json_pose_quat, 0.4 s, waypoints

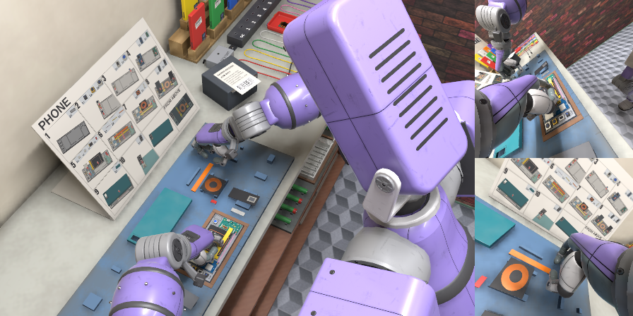R 533 -215 30, 0 0 -100, 100 -6 0, 7, tips 17 31 107, 18 63 108, 6 43 74, -10 40 65. L 408 49 31, 0 2 -100, -1 100 2, 0, tips 33 -78 94, 29 -110 121, 5 -40 64, -10 -38 59. Base. Camera 86 478 1057, 30 -55 -78, -88 -47 0
{"right": {"position": [0.533, -0.215, 0.030], "rotation": [0.002, 0.730, 0.684, 0.002], "gripper": 0.007, "thumb": [0.017, 0.031, 0.107], "index": [0.018, 0.063, 0.108], "middle": [0.006, 0.043, 0.074], "ring": [-0.010, 0.040, 0.065]}, "left": {"position": [0.408, 0.049, 0.031], "rotation": [0.000, 0.003, -1.000, -0.012], "gripper": 0.000, "thumb": [0.033, -0.078, 0.094], "index": [0.029, -0.110, 0.121], "middle": [0.005, -0.040, 0.064], "ring": [-0.010, -0.038, 0.059]}, "base": [0.000, 0.000, 0.000]}

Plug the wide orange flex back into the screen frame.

{"right": {"position": [0.533, -0.213, 0.015], "rotation": [0.002, 0.724, 0.689, 0.001], "gripper": 0.008, "thumb": [0.018, 0.030, 0.107], "index": [0.018, 0.064, 0.108]}, "left": {"position": [0.408, 0.050, 0.023], "rotation": [0.000, 0.002, -1.000, -0.019], "index": [0.029, -0.107, 0.122], "middle": [0.005, -0.040, 0.063]}}
